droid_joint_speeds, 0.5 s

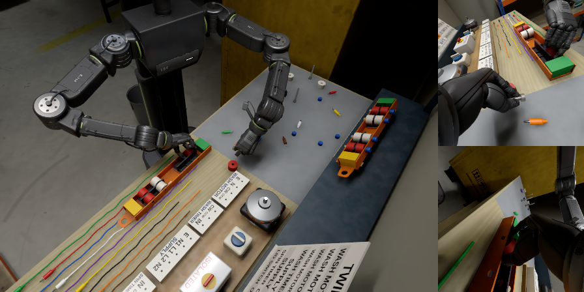R joints 74 69 -94 119 113 -34 -84, 434 -147 891, 41 25 -88, -27 95 14, 29, tips 13 10 105, 12 67 105, 5 37 56, -8 36 49, -18 34 44. L joints 86 22 -95 72 115 -59 -17, 545 -4 921, -34 -2 -94, -41 90 13, 2, tips 12 -29 104, 20 -43 106, 5 -44 106, -9 -36 47, -18 -35 43. Torso joints 693. Base. Camera 1012 -421 1748, -50 35 -79, 57 82 1

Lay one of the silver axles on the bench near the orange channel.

[0.01, 0.00, 0.00, 0.01, -0.01, 0.00, 0.01, 0.62, 0.000, 0.000, 0.000, 0.002, 0.002, 0.000, 0.000, 0.000, 0.008, 0.000, -0.003, 0.005, -0.001, 0.000, 0.003, -0.28, -0.49, 0.19, -0.77, 0.28, -0.27, -0.51, 1.00, 0.000, 0.000, 0.000, 0.000, 0.000, 0.000, 0.000, 0.000, 0.000, 0.000, 0.000, 0.000, 0.000, 0.000, 0.000, -0.002, 0.000, 0.000, 0.000]
